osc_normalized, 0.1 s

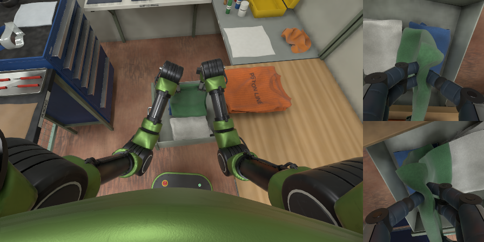R 610 -76 891, 7 9 -99, -100 5 -6, 0, tips 0 -7 142, 12 11 146, -12 9 146. L 591 57 890, 8 -8 -99, 98 20 7, 3, tips 0 9 142, 12 -10 145, -12 -11 145. Base. Head 3 66. Camera 94 3 1590, 40 2 -91, 5 -100 0

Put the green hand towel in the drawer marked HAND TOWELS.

[0.065, 0.010, -0.046, 0.000, 0.000, 0.000, 1.00, 0.000, 0.000, 0.000, 0.000, 0.000, 0.000, 0.000, 0.000, 0.000, 0.067, 0.005, -0.045, 0.000, 0.000, 0.000, 1.00, 0.000, 0.000, 0.000, 0.000, 0.000, 0.000, 0.000, 0.000, 0.000, 0.000, 0.000, 0.000, 0.000, 0.000]
